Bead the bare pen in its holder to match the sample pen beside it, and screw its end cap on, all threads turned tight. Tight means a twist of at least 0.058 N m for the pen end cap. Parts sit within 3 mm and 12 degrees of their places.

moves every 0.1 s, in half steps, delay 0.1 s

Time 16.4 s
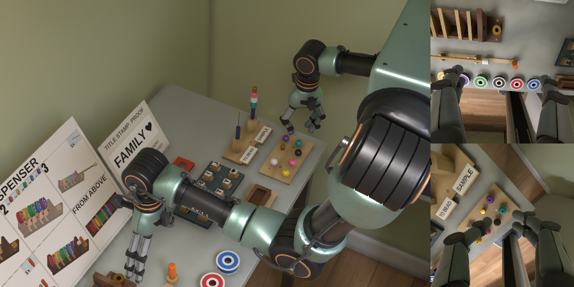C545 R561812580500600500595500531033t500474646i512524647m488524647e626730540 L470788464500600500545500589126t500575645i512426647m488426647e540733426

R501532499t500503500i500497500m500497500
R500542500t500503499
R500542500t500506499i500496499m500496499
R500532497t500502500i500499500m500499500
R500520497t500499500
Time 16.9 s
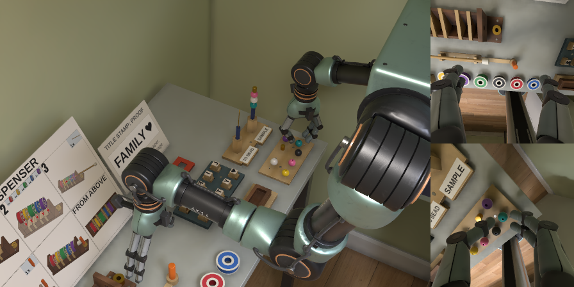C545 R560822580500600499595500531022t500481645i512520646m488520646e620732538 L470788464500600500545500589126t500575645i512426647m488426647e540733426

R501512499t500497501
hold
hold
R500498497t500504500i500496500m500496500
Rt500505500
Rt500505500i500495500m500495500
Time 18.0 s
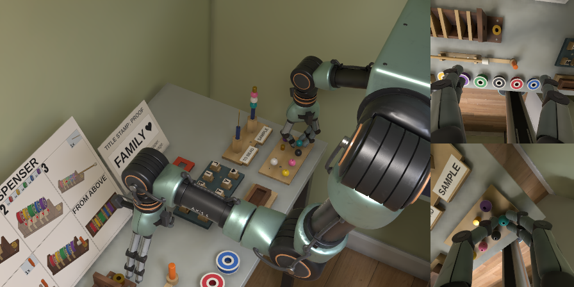C545 R560824580500600500595500531011t500485646i512513647m488514647e619732538 L470788464500600500545500589126t500575645i512426647m488426647e540733426

Rt500507497i500497498m500496498
hold
hold
Ri500496498m500495498
hold
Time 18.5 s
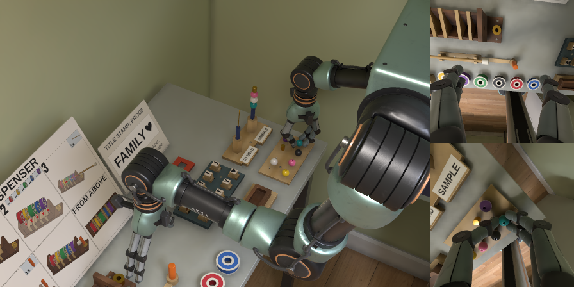C545 R561824580500600500595500531010t500486645i512513646m488514647e619732538 L470788464500600500545500589126t500575645i512426647m488426647e540733426

Ri500496499
hold
R501494499
R500482497
R500466497
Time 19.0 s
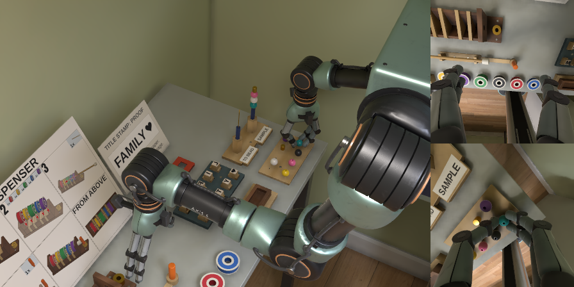C545 R560823580500600500595500531010t500486645i512513646m488514646e620732538 L470788464500600500545500589126t500575645i512426647m488426647e540733426

R496446496500502500500
R485430495500504500500
R466424493500506500500t500507498i500495498m500494498
R449424492500508500500t500507497
R441426491500508500500t500508497i500494498m500493498
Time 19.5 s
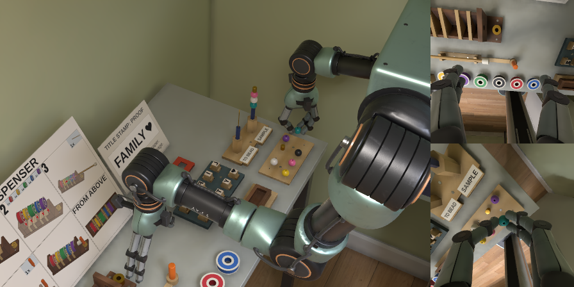C545 R554805579500600500596500527010t500487645i512513646m488514646e622731540 L470788464500600500545500589126t500575645i512426647m488426647e540733426

R437426490500508500500
R435428488500510500500
R437430490500510500500
R433434488500508500500
R428444486500508500500
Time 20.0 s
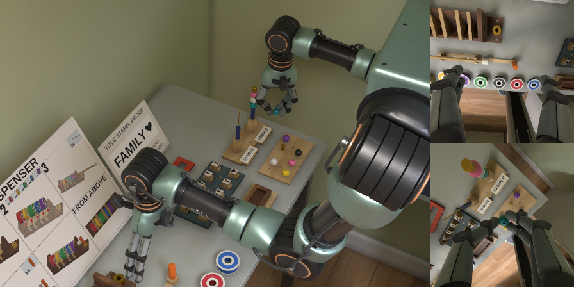C545 R538789576500600500598500519009t500487645i512513646m488514647e607732539 L470788464500600500545500589126t500575645i512426647m488426647e540733426

R427466488500508500500
R434488490499508499500
R448498490
R464500492501504501500 L501498499
R483500496
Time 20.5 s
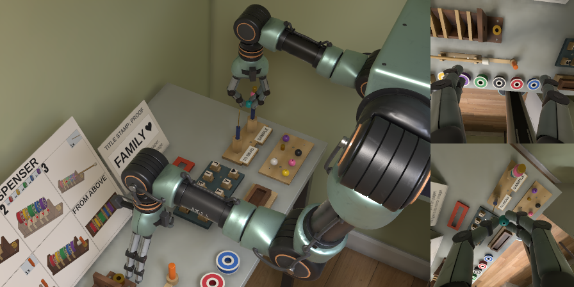C545 R521783574500600499599500514009t500487645i512513646m488514647e591731535 L470789464500600500545500589126t500575645i512426647m488426647e540733426

hold
hold
hold
hold
R497500500
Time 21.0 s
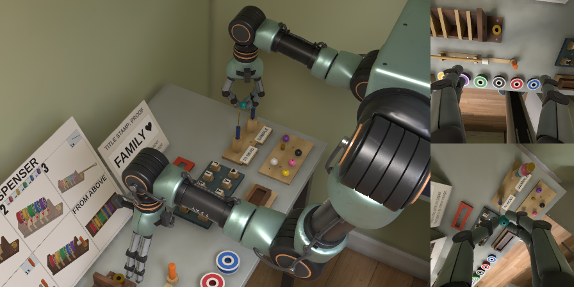C545 R520783573499600500599501513009t500487645i512513646m488514647e590731535 L470788464500600500545500589126t500575645i512426647m488426647e540733426

R494500503
R494500505
R493502507
R494502505
R499506501
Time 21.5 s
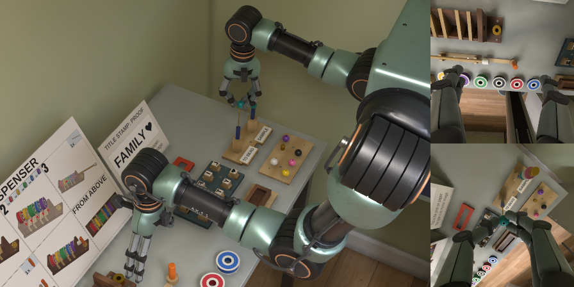C545 R518784575500600500599500513009t500487645i512513646m488514647e588730536 L470788464500600500545500589126t500575645i512426647m488426647e540733426

R500508500
R501508499
R501508499
R501508499
R503508497
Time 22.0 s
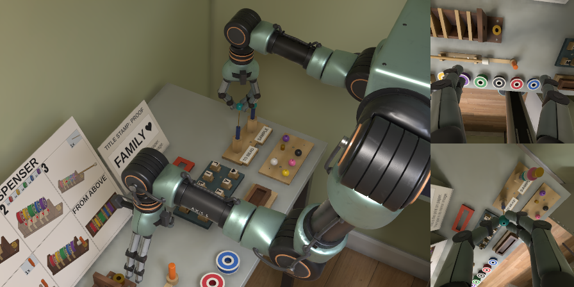C545 R518787575499600500599501513009t500487645i512513646m488514647e588730536 L470788464500600500545500589126t500575645i512426647m488426647e540733426

hold
hold
R501498499
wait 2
R501506499
R501518499
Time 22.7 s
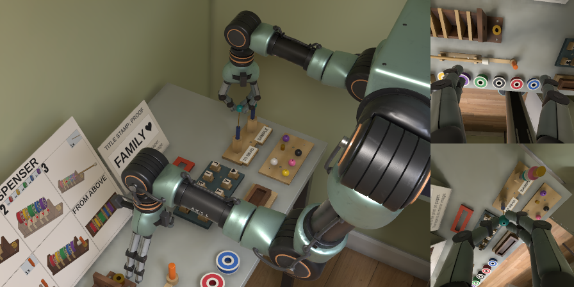C545 R518789575499600500599501513009t500487645i512513646m488514647e588731536 L470788464500600500545500589126t500575645i512426647m488426647e540733426

R500532497
R500540497
R500544497m500492497
R501540499
R501530499
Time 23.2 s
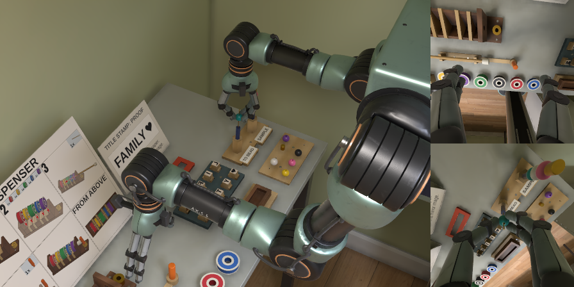C545 R518798575500600500599500513009t500487645i512513646m488514647e586730535 L470788464500600500545500589126t500575645i512426647m488426647e540733426

R501516499
R500506497
hold
R503498497
hold
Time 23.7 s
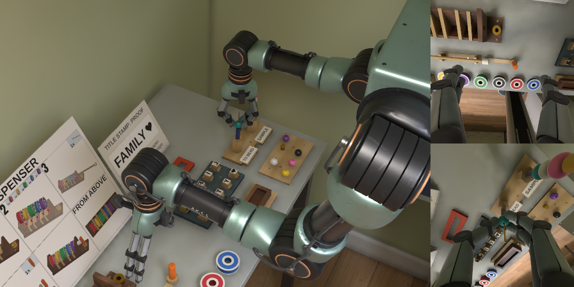C545 R518802575499600500599501513009t500487645i512513646m488513646e586730535 L470788464500600500545500589126t500575645i512426647m488426647e540733426

Rt500506498i500495499m500493498
Rt500503499i500498499m500497499
R501498499t500499500i500501500m500501500
Rt500498500i500502500m500502500
Rt500497500i500503500m500503500
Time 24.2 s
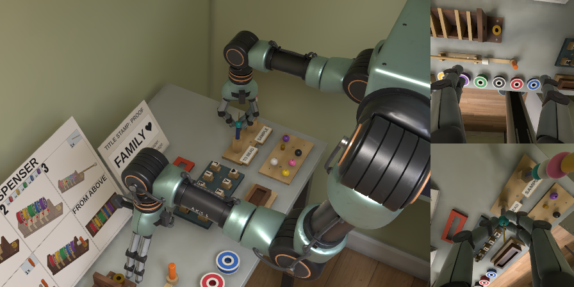C545 R518802575499600500599501513012t500485646i512514646m488515647e586730535 L470788464500600500545500589126t500575645i512426647m488426647e540733426

Rt500496500i500504500m500504500
Rt500494500i500506500m500506500
Rm500504500
hold
Rm500501500
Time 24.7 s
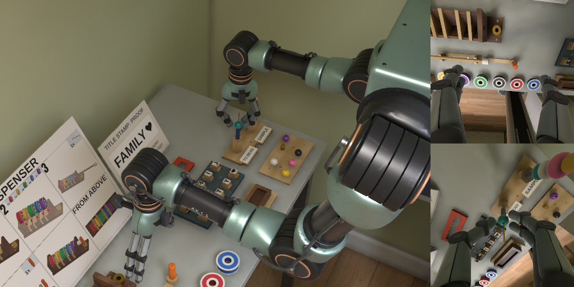C545 R518802575499600500599501513024t500479646i512520647m488520647e586730535 L470788464500600500545500589126t500575645i512426647m488426647e540733426

R501496499i500501500
R501480499
R501458499
R501432499
R504412496500502500500
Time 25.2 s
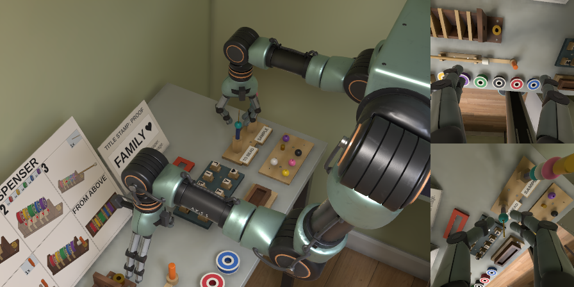C545 R518796575499600500599501513026t500478646i512521647m488521647e587731535 L470788464500600500545500589126t500575645i512426647m488426647e540733426

R528430483499506499500
R555468469499508499500
R568518465499510499500
R565560465500512500500
R558582469500512500500
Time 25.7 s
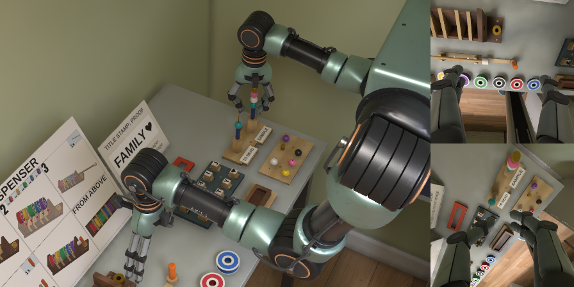C545 R530791569500600500600500505026t500478646i512521647m488521647e601734532 L470788464500600500545500589126t500575645i512426647m488426647e540733426

R554588470500510500500
R548586473500510500500
R539576478500510500500
R528562483500508500500
R518546490500506500500
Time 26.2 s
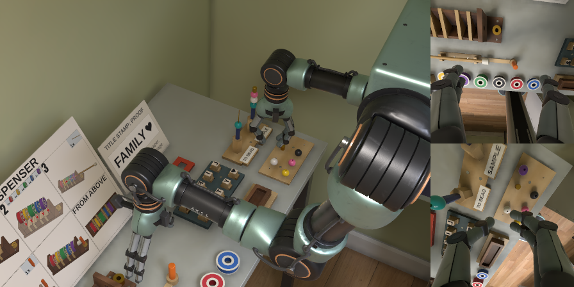C545 R541811563500600500600500497026t500478646i512521647m488521647e610736526 L470788464500600500545500589126t500575645i512426647m488426647e540733426

R509526495
R503508497
hold
hold
hold
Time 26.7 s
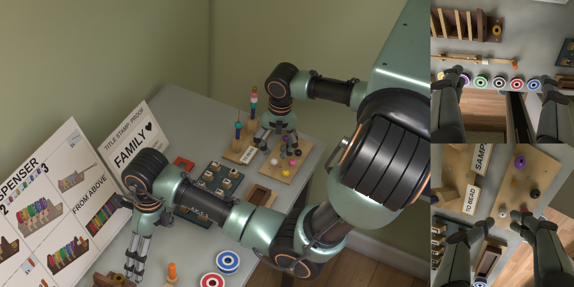C545 R543816563500600500600500495026t500478646i512521647m488521647e610736525 L470788464500600500545500589126t500575645i512426647m488426647e540733426

hold
R501508499
R500520500
R500532500
R500534500
R501528499
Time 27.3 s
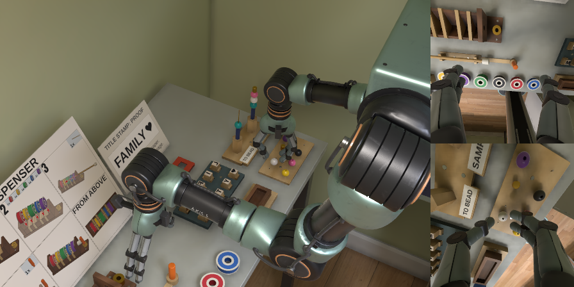C545 R542822563500600499600500495026t500478646i512521647m488521647e607736525 L470788464500600500545500589126t500575645i512426647m488426647e540733426

R501514499
R503504497
hold
hold
Rt500505500i500496500m500495500
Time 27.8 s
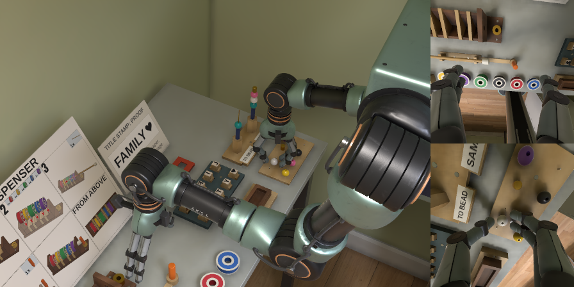C545 R543824563500600500600500495026t500478646i512521647m488521647e607736525 L470788464500600500545500589126t500575645i512426647m488426647e540733426

Ri500495500
Rt500505500i500495500m500495500
Rt500505500i500495500m500494500
Rt500505500i500495500m500494500
Rt500505500i500495500m500494500
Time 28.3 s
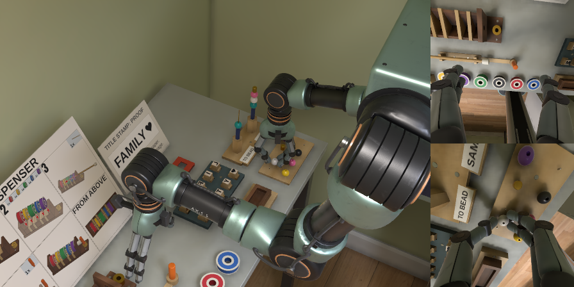C545 R543824563500600500600500495012t500485646i512514647m488514647e607736525 L470788464500600500545500589126t500575645i512426647m488426647e540733426

Rt500500499i500498500m500499500
Rt500504498i500498499m500497498
Rt500508497i500496498m500494497
Rt500511496i500494497m500493497
hold
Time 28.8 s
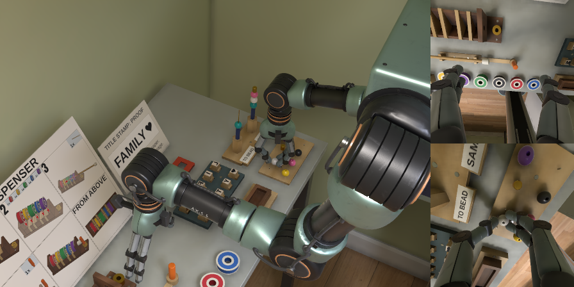C545 R543824563500600500600500495010t500486646i512513647m488513647e607736525 L470788464500600500545500589126t500575645i512426647m488426647e540733426

Ri500493497m500493497
hold
hold
R501482499
R500464500
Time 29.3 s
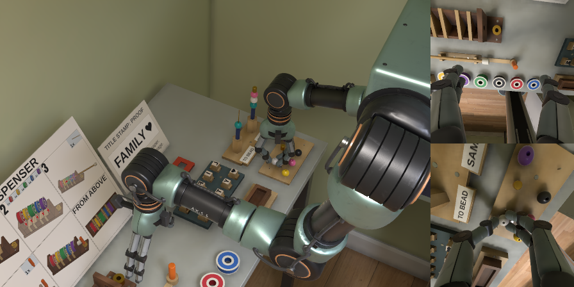C545 R542823563500600500600500495009t500487645i512513646m488512646e607736525 L470788464500600500545500589126t500575645i512426647m488426647e540733426

R497442500
R493426501
R484414506
R475410511
R467410514
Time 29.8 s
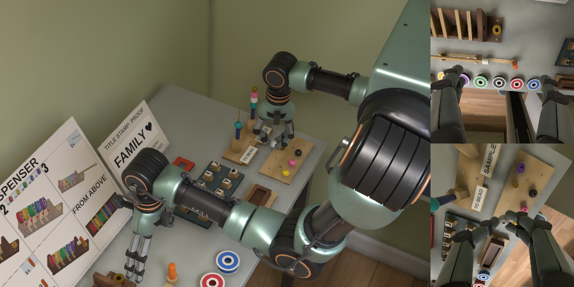C545 R539803564500600500600500495009t500487645i512513646m488512646e609736527 L470788464500600500545500589126t500575645i512426647m488426647e540733426

R464410517
R458414519
R454422520
R448450523
R445478526
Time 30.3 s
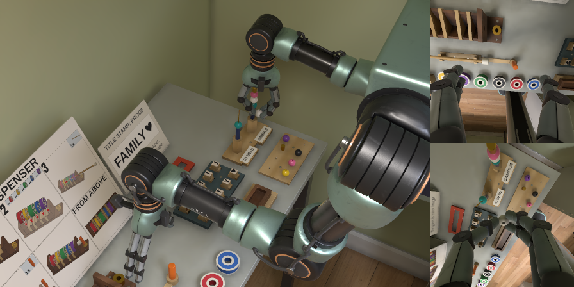C545 R527783570500600500600500495009t500487645i512513646m488512646e597734533 L470788464500600500545500589126t500575645i512426647m488426647e540733426

R452496522
R464500514
R483500505
hold
R504498499
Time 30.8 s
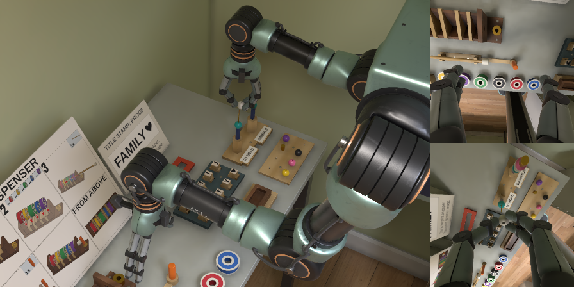C545 R519783573500600499600500495009t500487645i512513646m488512646e589731535 L470789464500600500545500589126t500575645i512426647m488426647e540733426

hold
hold
hold
hold
R499498499
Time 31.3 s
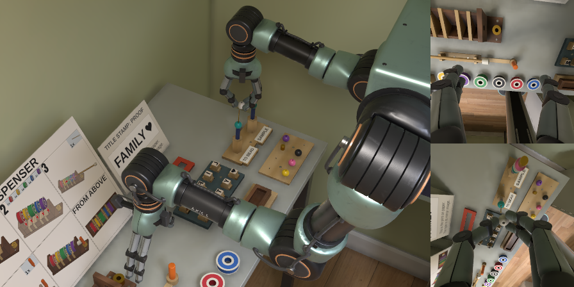C545 R519783573500600500600500495009t500487645i512513646m488512646e589731535 L470789464500600500545500589126t500575645i512426647m488426647e540733426

hold
hold
hold
R501500501
R498502504
R498502507
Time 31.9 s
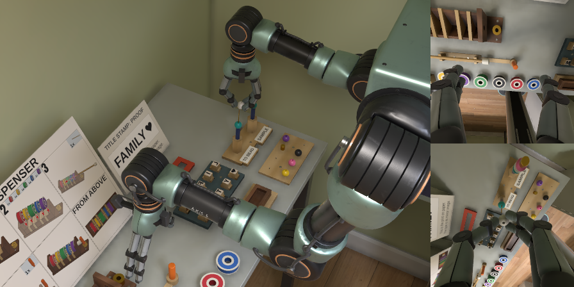C545 R518784574500600500600500495009t500487645i512513646m488512646e588731535 L470788464500600500545500589126t500575645i512426647m488426647e540733426

R498502507
R498504504
R500508500
R501510499
R503508497
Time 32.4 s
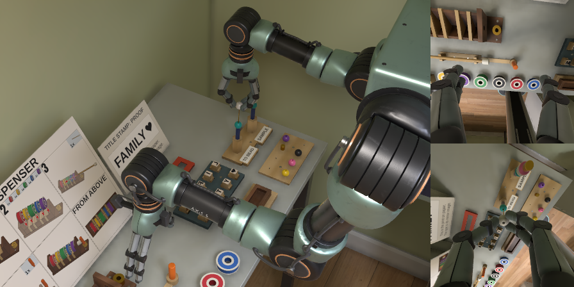C545 R518786575500600499600500495009t500487645i512513646m488512646e587730536 L470788464500600500545500589126t500575645i512426647m488426647e540733426

R501506499
R501508499
hold
hold
hold
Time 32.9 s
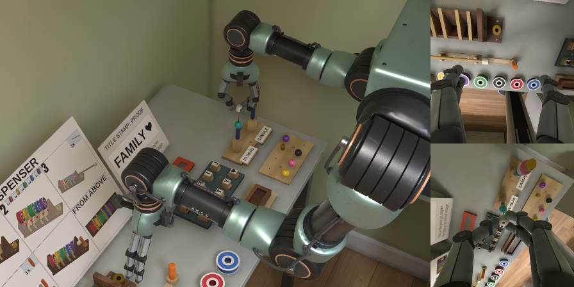C545 R518788575500600500600500495009t500487645i512513646m488512646e587730536 L470788464500600500545500589126t500575645i512426647m488426647e540733426

hold
hold
R503498497
hold
Rm500494498
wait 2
R503510497
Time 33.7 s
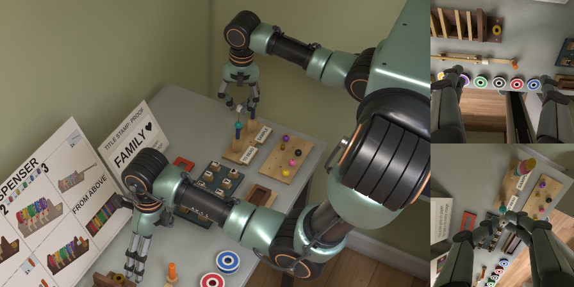C545 R518788575500600500600500495009t500487645i512513646m488513646e588730536 L470788464500600500545500589126t500575645i512426647m488426647e540733426

R503522497
R503534497
R500536497
R500528497
R501516499
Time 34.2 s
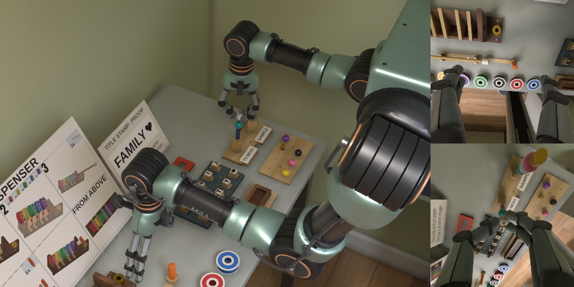C545 R518797575500600499600500495009t500487645i512513646m488513646e587730535 L470788464500600500545500589126t500575645i512426647m488426647e540733426

R501506499
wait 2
Rt500507497i500495498m500495498
Rt500502499i500498499m500498499
Rt500499500i500501500m500501500
Rt500498500i500502500m500502500
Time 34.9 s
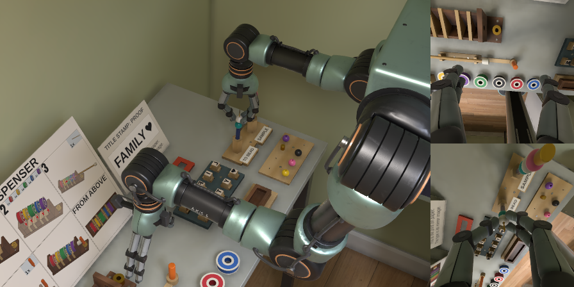C545 R518797575500600500600500495011t500486646i512514646m488513647e587730535 L470788464500600500545500589126t500575645i512426647m488426647e540733426

Rt500497500i500503500m500503500
Rt500496500i500504500m500504500
Rt500494500i500506500m500506500
Ri500504500
Ri500503500
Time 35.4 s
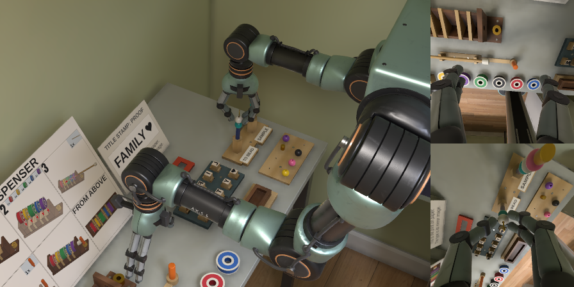C545 R518797575500600500600500495022t500480646i512519646m488519647e587730535 L470788464500600500545500589126t500575645i512426647m488426647e540733426

hold
R501494499
R501478499
R503460497
R507436496
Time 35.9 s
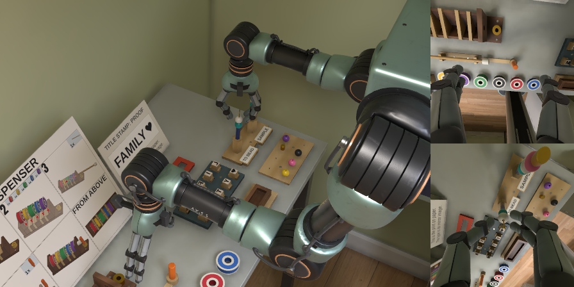C545 R518793575500600500600500495026t500478646i512521646m488521647e587731535 L470788464500600500545500589126t500575645i512426647m488426647e540733426

R517426492
R546450483
R572490473
R581526467
R574548471
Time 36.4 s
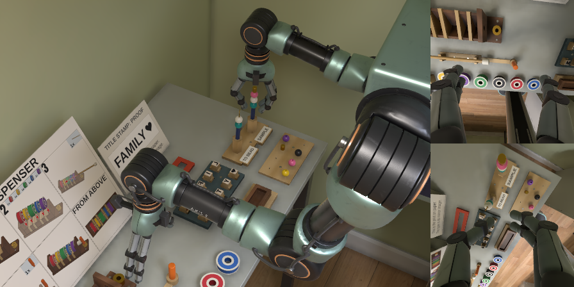C545 R531786570500600500600500495026t500478646i512521646m488521647e602734534 L470788464500600500545500589126t500575645i512426647m488426647e540733426

R568562474
R564566475
R562568473
R562568473
R553566479
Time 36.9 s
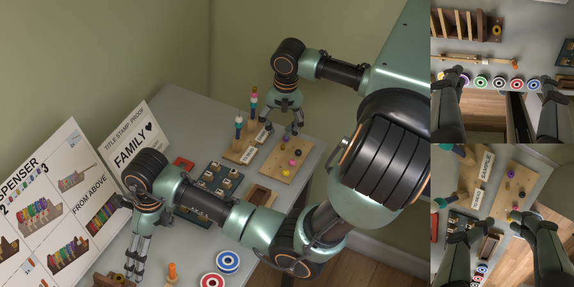C545 R548804564500600499600500495026t500478646i512521646m488521647e619735528 L470789464500600500545500589126t500575645i512426647m488426647e540733426

R542558484
R526548490
R513536494
R504520496
hold
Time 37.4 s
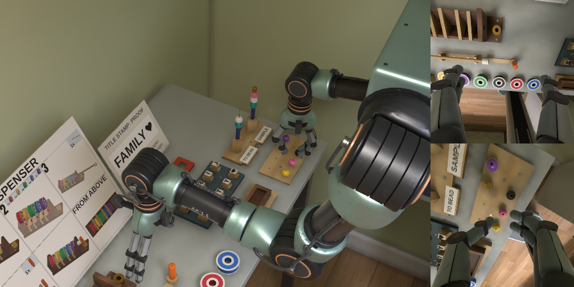C545 R554816562500600500600500495026t500478646i512521646m488521647e622735525 L470789464500600500545500589126t500575645i512426647m488426647e540733426

hold
hold
R503508497
R501520499
R500530500
R500534500
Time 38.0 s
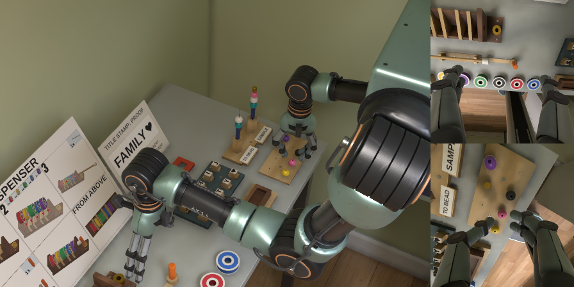C545 R555819562500600499600500495026t500478646i512521646m488521647e620736525 L470788464500600500545500589126t500575645i512426647m488426647e540733426

R501526499
R501514499
R501504499
hold
hold
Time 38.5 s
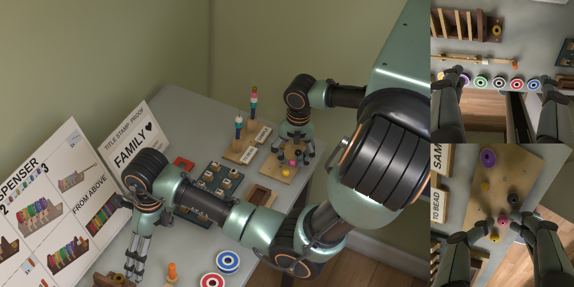C545 R555824562500600500600500495026t500478646i512521646m488521647e619736525 L470788464500600500545500589126t500575645i512426647m488426647e540733426

Rt500505500i500496500m500496500
Rt500506500m500495500
Ri500496500m500495500
Rt500506500i500495500m500495500
Rt500506500m500495500
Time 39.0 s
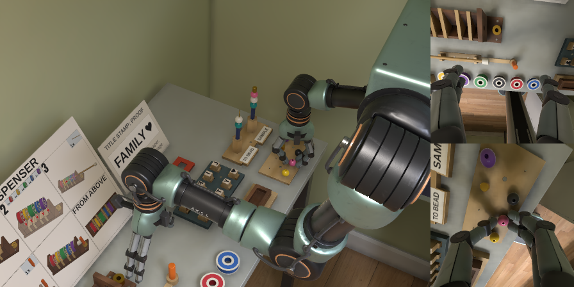C545 R554824562500600500600500495015t500484646i512516646m488515647e619736525 L470788464500600500545500589126t500575645i512426647m488426647e540733426

Rt500501500i500495500m500495500
Ri500495500m500500499
Ri500495500m500500499
Rt500503499i500500499m500498499
Rt500507498i500499499m500495499
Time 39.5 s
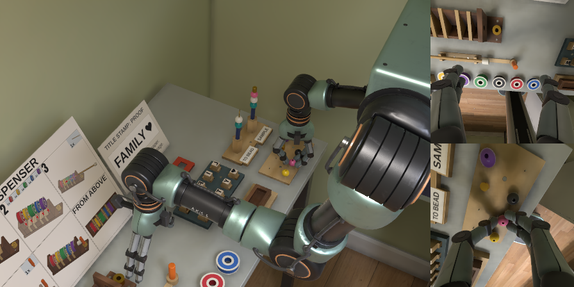C545 R555824562500600500600500495012t500484646i512512647m488514646e619736525 L470788464500600500545500589126t500575645i512426647m488426647e540733426

Rt500509496i500497498m500493498
Rt500508497
Ri500495498
Rt500506498
Ri500496499
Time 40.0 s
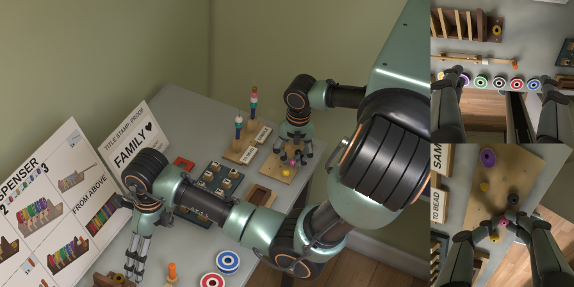C545 R554824562500600500600500495009t500486645i512512646m488513647e619736525 L470788464500600500545500589126t500575645i512426647m488426647e540733426

hold
hold
R501482499t500507498m500493498
R500460497t500507497i500496498
R493436501i500496498
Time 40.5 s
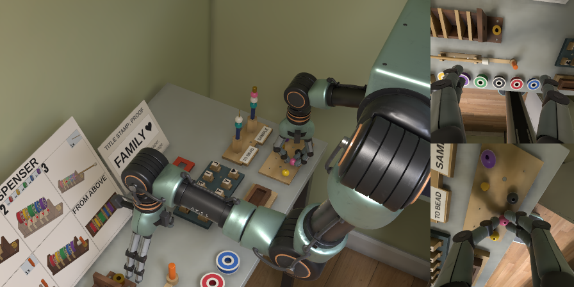C545 R554820562500600500600500495008t500487645i512512646m488513647e620736525 L470788464500600500545500589126t500575645i512426647m488426647e540733426

R481420506m500493497
R463412512t500507497i500495498m500492497
R445410517500498500500t500508497
R440412520m500492497
R435412521
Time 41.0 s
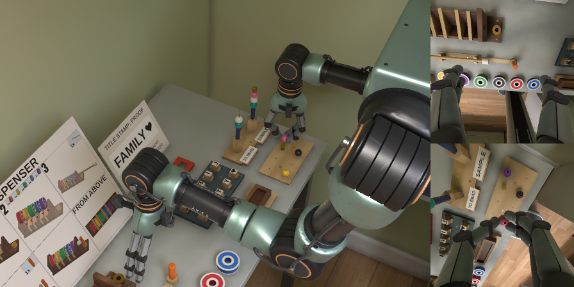C545 R544798565500600500600500496008t500487645i512511646m488513647e615735530 L470788464500600500545500589126t500575645i512426647m488426647e540733426

R434416522
R432426523500498500500
R429450523
R432478521
R444494518
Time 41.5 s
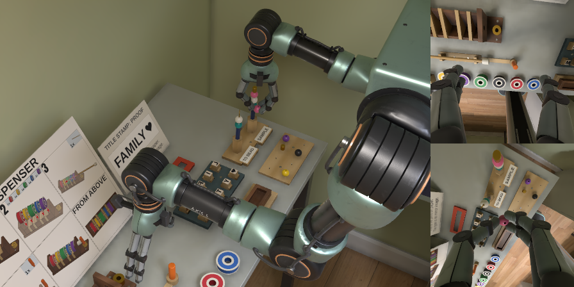C545 R525783571500600500600500496008t500487645i512511646m488513647e595733535 L470788464500600500545500589126t500575645i512426647m488426647e540733426

R461500514500498500500
R480500505
hold
hold
hold
